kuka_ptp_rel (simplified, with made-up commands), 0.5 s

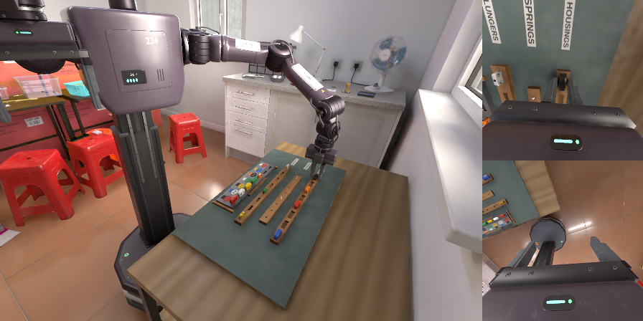R joints -9 138 37 123 -74 49 151, 373 -238 421, 0 0 -100, 0 -100 0, 110. L joints 86 58 -120 64 -58 12 25, 497 495 43, 0 0 -100, 97 26 0, 21. Torso joints 730. Base. Camera 841 -242 536, -64 58 -50, 66 75 3

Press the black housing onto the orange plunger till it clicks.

L: PTP_REL {A1 0.00, A2 0.19, A3 0.08, A4 0.34, A5 0.15, A6 -0.24, A7 0.08}
L: GRIP(0.0)
